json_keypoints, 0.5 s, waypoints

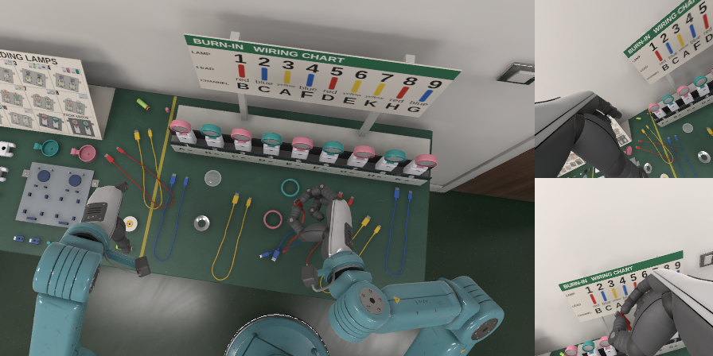R 502 -64 611, 54 62 -57, 75 -66 0, 2, tips 19 34 107, 18 56 108, 7 44 66. L 517 250 584, 0 0 -100, -100 0 0, 72, tips 15 12 123, 16 -106 124, 6 -44 75. Base. Camera 367 9 1357, 24 -3 -97, -12 -99 1
{"right": {"points": [436.9, -138.3, 680.1, 493.6, -57.1, 611.5, 509.9, -71.4, 611.5], "thumb": [18.7, 33.7, 106.8], "index": [18.5, 56.4, 108.0], "middle": [6.9, 44.4, 66.2]}, "left": {"points": [517.3, 249.8, 704.5, 471.5, 249.7, 584.4, 563.4, 249.7, 584.5], "thumb": [15.2, 12.3, 123.0], "index": [15.5, -105.5, 123.8], "middle": [6.1, -43.7, 74.5]}, "base": [0.0, 0.0, 0.000]}

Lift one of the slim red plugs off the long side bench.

{"right": {"points": [537.0, -209.2, 674.0, 574.1, -117.4, 605.5, 591.8, -126.7, 605.6], "thumb": [19.0, 37.4, 105.0], "index": [19.5, 53.6, 106.0], "middle": [5.9, 43.5, 67.6]}, "left": {"points": [517.6, 249.4, 704.5, 471.9, 249.4, 584.4, 563.5, 249.4, 584.5], "thumb": [15.2, 12.0, 123.1], "index": [15.7, -105.6, 124.2], "middle": [5.8, -43.4, 74.7]}}
